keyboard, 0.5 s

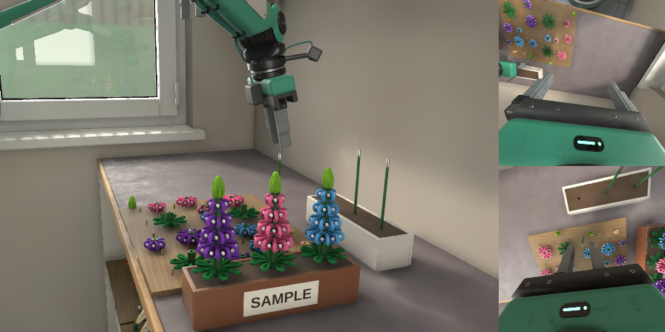R 62 166 871, 21 97 7, 37 -1 -93, 30. L -129 -74 1094, 0 100 0, -39 0 92, 110. Base. Camera 358, 1 25 97, 100 -2 0

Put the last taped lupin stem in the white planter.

R> f61 w1
